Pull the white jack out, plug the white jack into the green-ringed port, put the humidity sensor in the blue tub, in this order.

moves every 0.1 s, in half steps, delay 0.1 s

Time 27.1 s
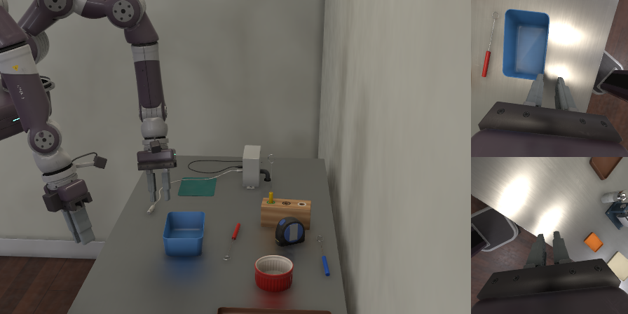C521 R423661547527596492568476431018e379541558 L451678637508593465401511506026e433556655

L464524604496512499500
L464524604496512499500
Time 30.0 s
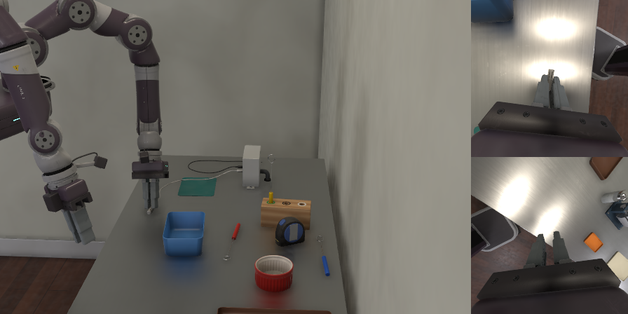C521 R423661547527596492568476431018e379541558 L441698665503592461403512519010e431577685

L505450487
L512424481
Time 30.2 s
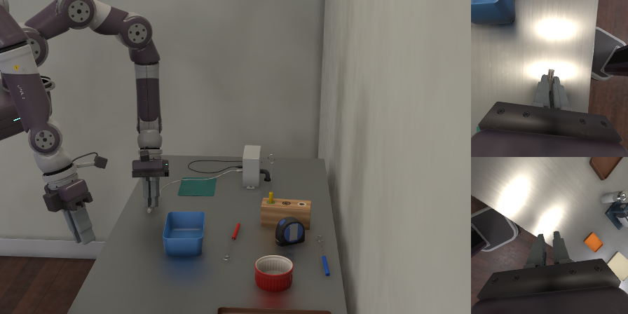C521 R423661547527596492568476431018e379542558 L442696665503592461403512519010e431574684

L518414473504500500500
L526422461513500499500
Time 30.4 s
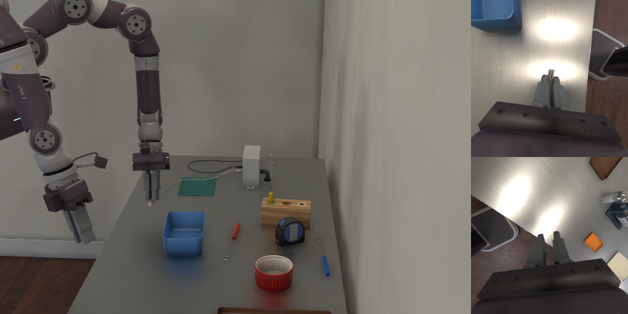C521 R423661547527596492568476431018e379542558 L443688663504592461403512519010e431567682

L534446453525500497500
L539476451531500497500
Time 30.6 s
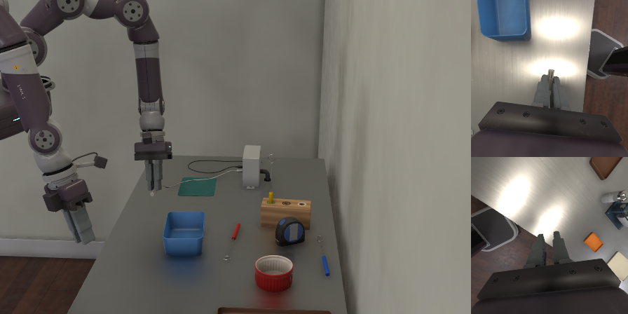C521 R423661547527596492568476431018e379542558 L446680659504594466403512519010e431558675

L539494451534498496500
L538500453536498495500
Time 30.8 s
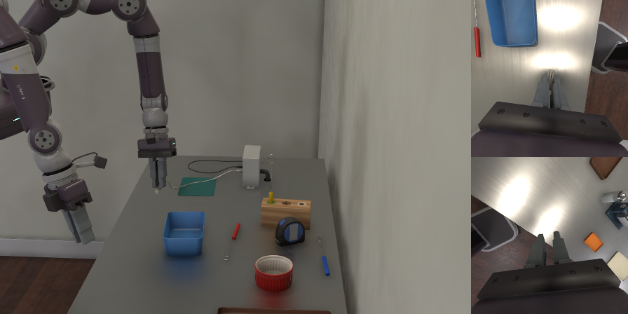C521 R423661547527596492568476431018e379542558 L450677654505597477403510521010e433554665

L536498458535498495500
L531496465527500496500
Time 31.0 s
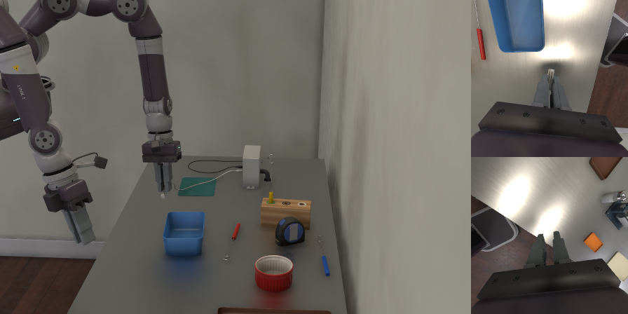C521 R423661547527596492568476431018e379542558 L454677649506599490403508521010e435553655

L527498470521500496500
L526500472523500496500
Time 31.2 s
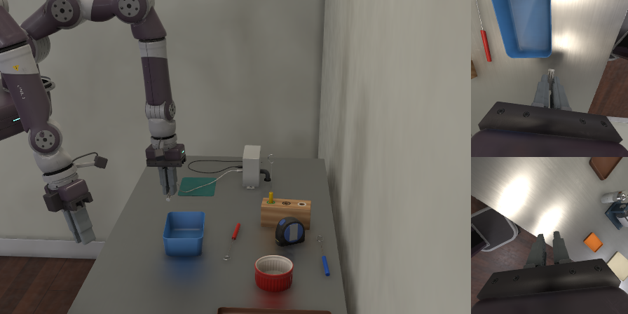C521 R423660547527596492568475431018e379541558 L458677645507600500403507521010e440552646

L531498467529500497500
L532496457534498496500
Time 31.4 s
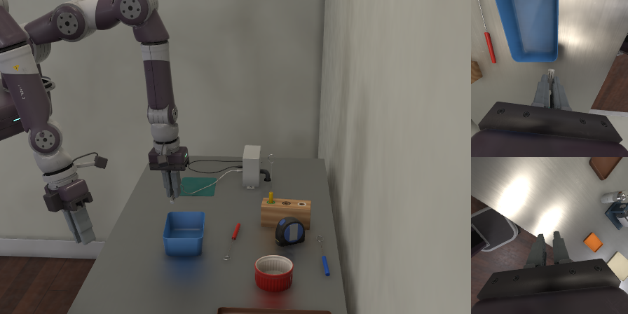C521 R423660547527596492568475431018e379541558 L461678642509599508403507522010e441553640

L535494450536498495500
L537496450535500495500
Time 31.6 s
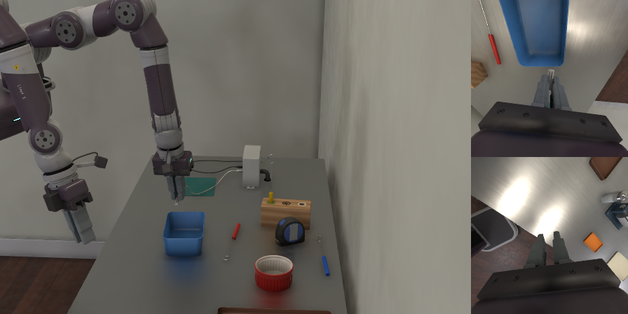C521 R423660547527596492568475431018e379541558 L464678638510597520403505522010e440555632

L532496459529500497500
L523496468523500496500
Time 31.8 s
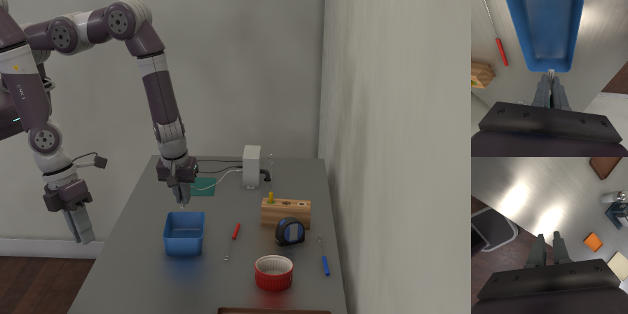C521 R423660546527596492568476431018e379541558 L468677632511594533402504522010e438559624

L510496485
L503498497
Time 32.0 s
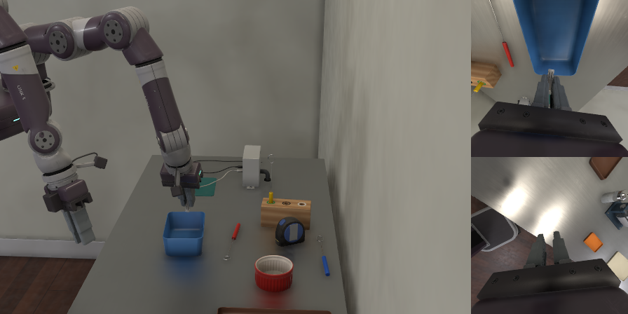C521 R423661546527596492568476431018e379541558 L471677629511590541402502522010e437563619

hold
hold
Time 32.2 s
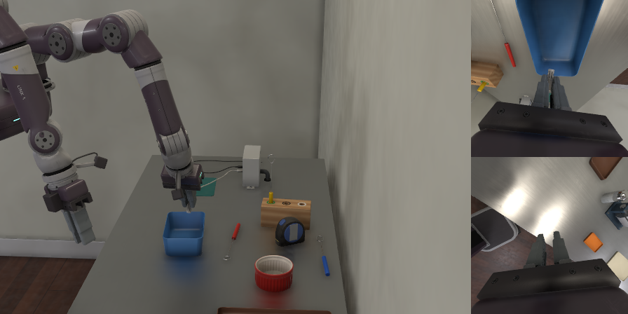C521 R423660547527596492568476431018e379541558 L472677628512590542402503522010e437564618

L498498499
hold
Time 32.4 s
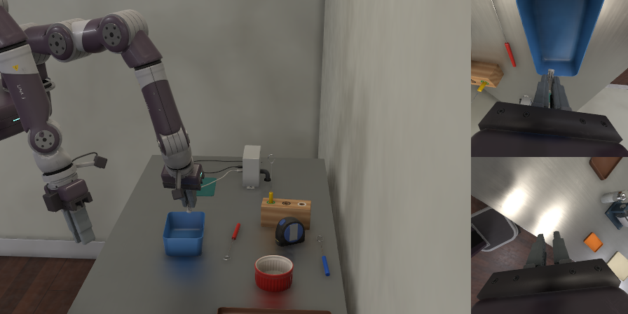C521 R423660547527596492568476431018e379541558 L472677628512590542403503522010e437564618

hold
hold
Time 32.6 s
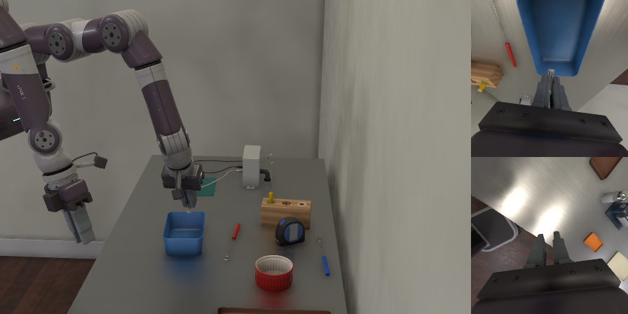C521 R423661547527596492568476431018e379541558 L472677628512590542403503522010e437564618

L497510501
L497524501
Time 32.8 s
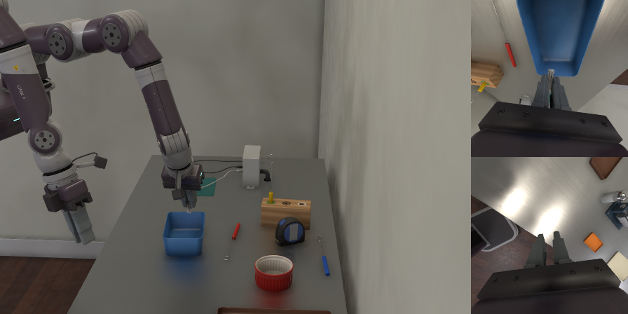C521 R423660547527596492568476431018e379541558 L472677628512590542403503522010e437564618

L497542503
L497552501500500500500
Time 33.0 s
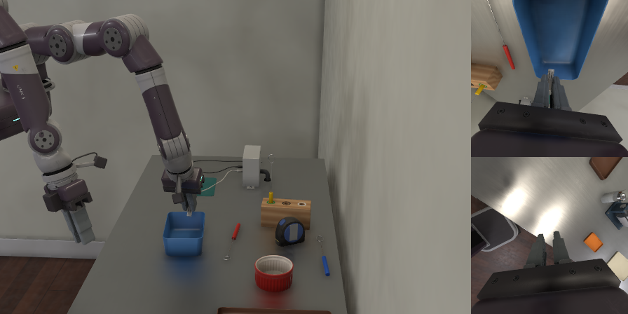C521 R423660547527596492568476431018e379541558 L472681628512590542402503522010e437566618

L497552501
L497542501
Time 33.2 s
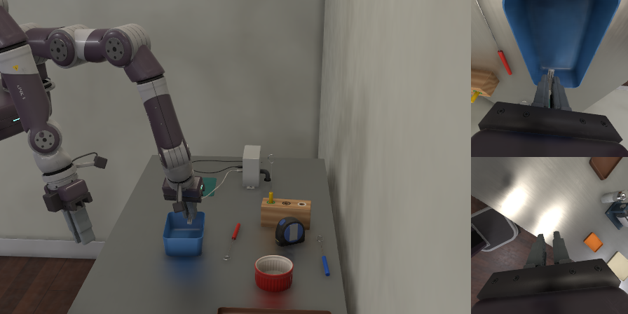C521 R423660547527596492568476431018e379541558 L472687628511590543402502522010e438572618

L497530501
L496520500
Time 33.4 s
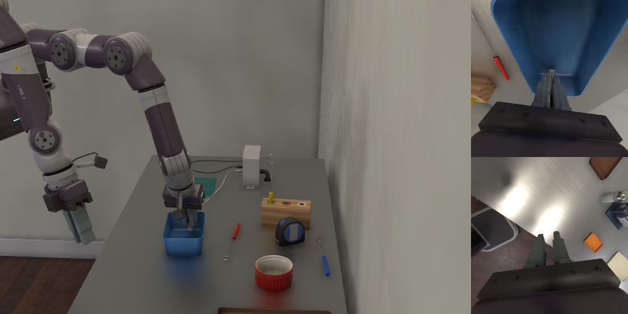C521 R423661547527596492568476431018e379541558 L472691629511590543402502522010e438577618

L498510499
L497504501500500500500
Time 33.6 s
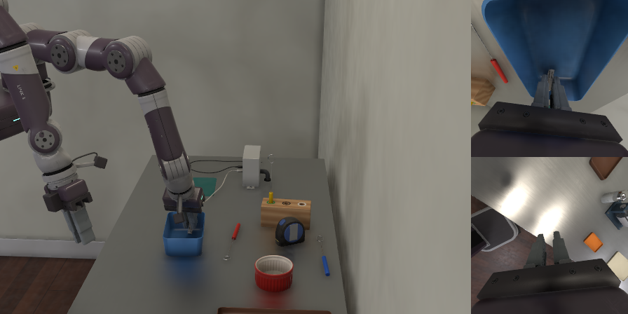C521 R423660547527596492568476431018e379541558 L472693629512590542402503522010e438579618

hold
hold
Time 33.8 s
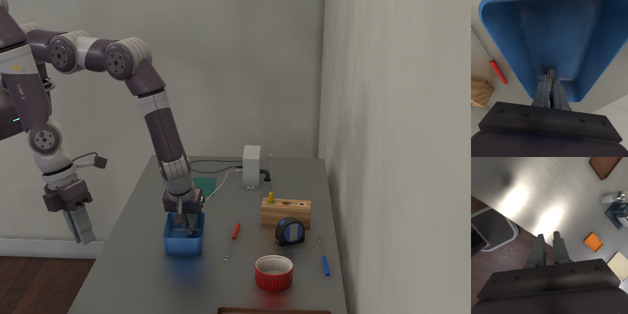C521 R423661547527596492568476431018e379541558 L472694629512590542402502522010e438580618

hold
L498498499500500500516
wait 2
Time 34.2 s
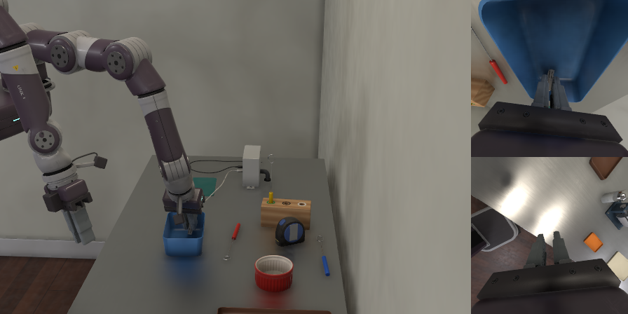C521 R423661547527596492568476431018e379541558 L472694628512590542402502522019e438580618

hold
L497490501
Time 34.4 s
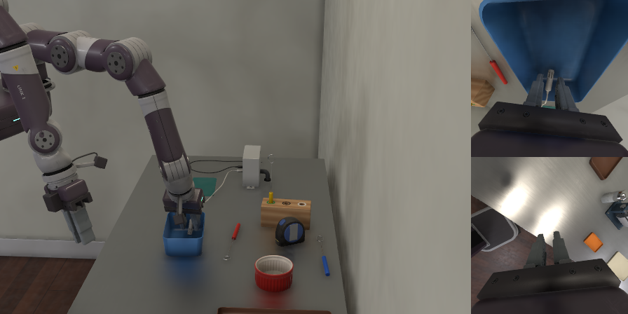C521 R423661547527596492568476431018e379541558 L472694628512590542402502522026e438580618

L497476501
L497454501
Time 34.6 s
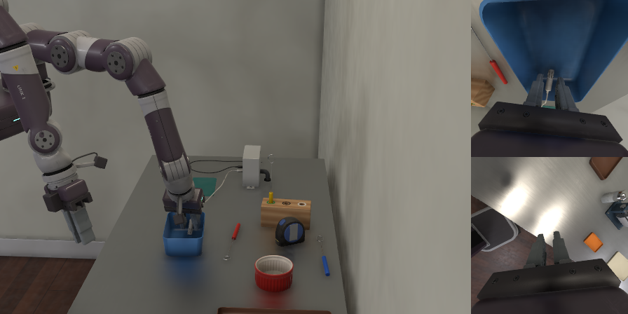C521 R423661547527596492568476431018e379541558 L472693628512590542402502522026e438579618

L497426501
L493408501
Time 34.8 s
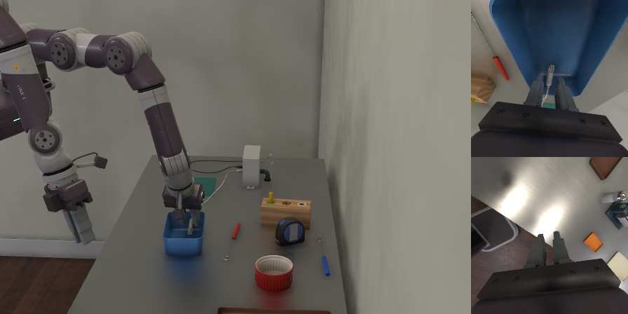C521 R423661547527596492568476431018e379541558 L472689628512590542402503522026e438575618

L479400504
L461406512
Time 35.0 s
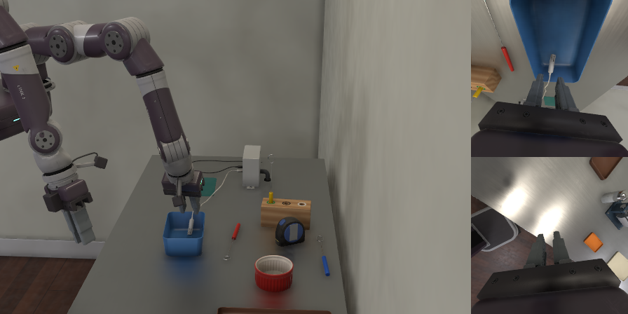C521 R423661547527596492568476431018e379541558 L472679628512590542403503522026e437566618

L443416518
L439434518
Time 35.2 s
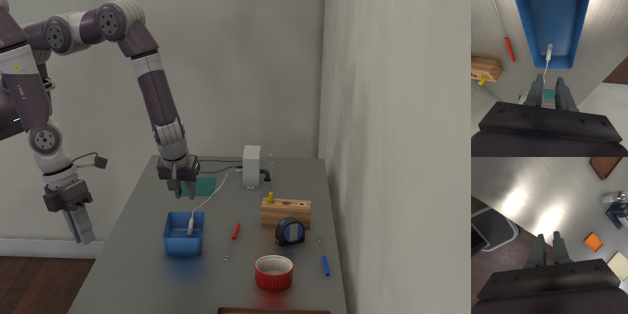C521 R423661547527596492568476431018e379541558 L467667630512590542403503522026e433550619

L449452514
L466470510
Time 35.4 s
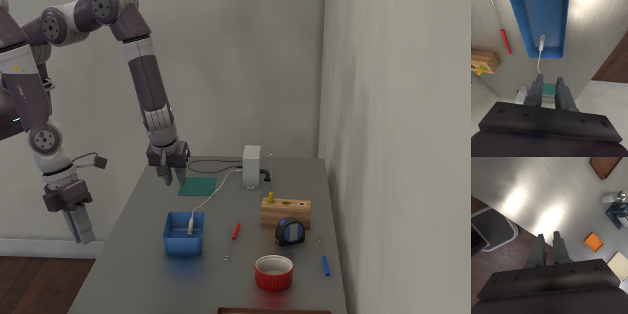C521 R423661547527596492568476431018e379541558 L462662631513590542403503522026e431547620

L483486506
hold
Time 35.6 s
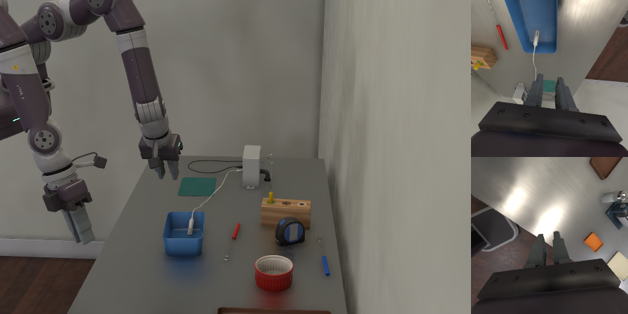C521 R423660547527596492568476431018e379541558 L458659632512590542403503522026e429543620

hold
hold
